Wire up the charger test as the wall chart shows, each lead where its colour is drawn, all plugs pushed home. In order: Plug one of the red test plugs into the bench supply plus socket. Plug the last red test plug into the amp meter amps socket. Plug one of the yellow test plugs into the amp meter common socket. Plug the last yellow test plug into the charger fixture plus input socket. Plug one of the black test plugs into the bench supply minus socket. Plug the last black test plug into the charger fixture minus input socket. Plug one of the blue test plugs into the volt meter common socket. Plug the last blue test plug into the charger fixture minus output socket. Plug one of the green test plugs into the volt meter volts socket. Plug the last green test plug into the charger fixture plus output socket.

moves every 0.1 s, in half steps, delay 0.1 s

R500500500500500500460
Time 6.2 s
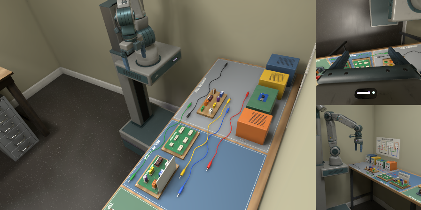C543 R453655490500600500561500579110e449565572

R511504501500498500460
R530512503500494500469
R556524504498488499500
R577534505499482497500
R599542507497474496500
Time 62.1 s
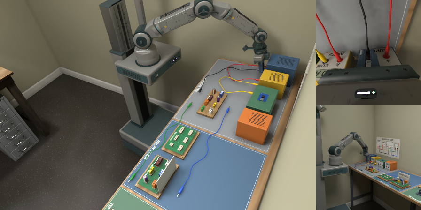C543 R630726537519597487555500583011e545621553

hold
hold
R504502497
R504500497499500497500
R501500498497500496500
R498500499
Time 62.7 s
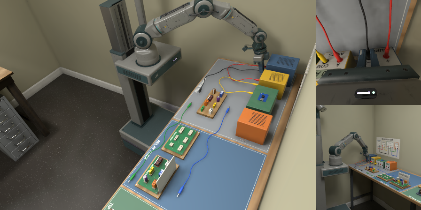C543 R630726537521597487555500583011e545620553

R497500501
hold
hold
R497500501500500500524
hold
hold
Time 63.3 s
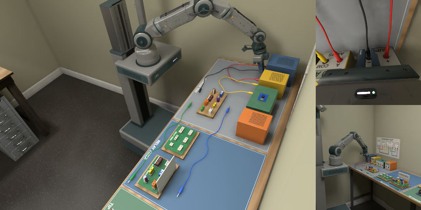C543 R629727537521597486555500583035e544620554

hold
R496492503
R490476506
R480460510500502500500
R468452511500508500500
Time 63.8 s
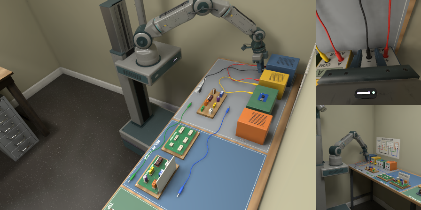C543 R628723538521597486556500583035e542616555

R449452505500518500500
R418458495500530500500
R389468483500540500500
R368480475499550502500
R362490470499558502500
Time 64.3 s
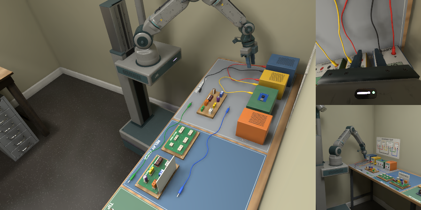C543 R606713536517597481576499565035e531598561

R365498467501562503500
R367502468502562501500
R370504467499562502500
R369504469499562502500
R369506469499562502500
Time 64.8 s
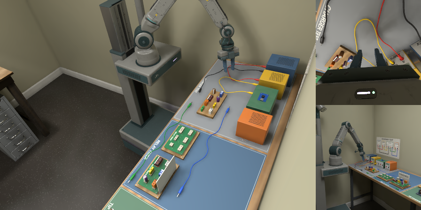C543 R572713529505597475599500517035e520587568

R365510467500562500500
R362518468499560502500
R371526470499554502500
R392538476499544502500
R420548482500534500500
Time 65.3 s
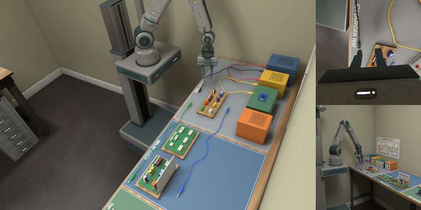C543 R540718522492597475595500469035e517584568

R456554490502522501500
R482554496502512501500
R496548498499506502500
R500536500
R502518501500500500500
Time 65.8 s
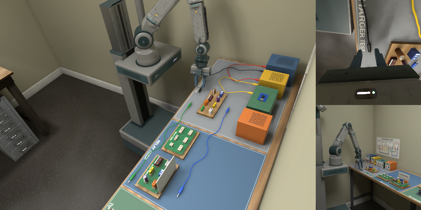C543 R534731521489596476591500458035e526592564

hold
hold
hold
hold
hold
R501506498
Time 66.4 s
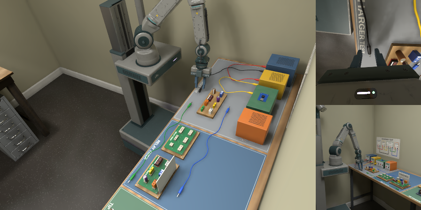C543 R534731521489597477591500458035e526592564

R501514498
R501520498
R501520498
R503516499498500499500
R503510499
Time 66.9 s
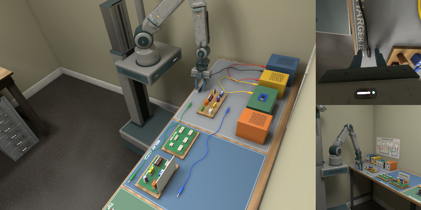C543 R534736520489596476591500458035e529596563

hold
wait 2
R500502500
R500508500
R498510499
R500500500
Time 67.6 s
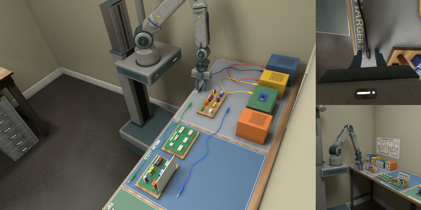C543 R534736520489596476591500458035e530596563

hold
hold
hold
hold
hold
R500500500500500500466
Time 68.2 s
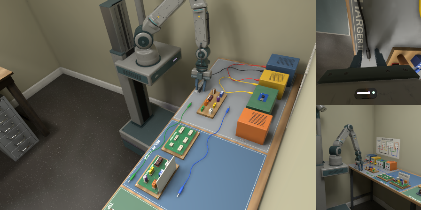C543 R534736520489596476591500458035e530596563

hold
hold
hold
R501490498
R505470498
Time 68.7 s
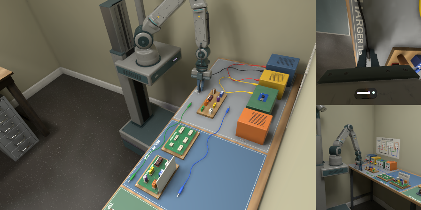C543 R535736520489596476591500458010e529596563

R511444496500492500500
R518422495500478500500
R530410488500464500500
R549406481500452500500
R568418473500444500500
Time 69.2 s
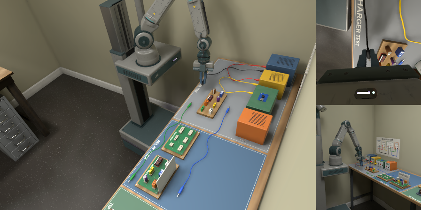C543 R541717518495597474598500479010e515583565

R583438469500440500500
R592458464500440500500
R595472463500440500500
R594484460500440500500
R594492456501440498500
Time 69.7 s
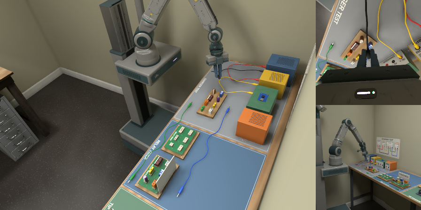C543 R566706508509597476593500536010e512581555

R593502449501440498500
R588516440501440498500
R581534437500442500500
R569554433500444500500
R552566443501454498500
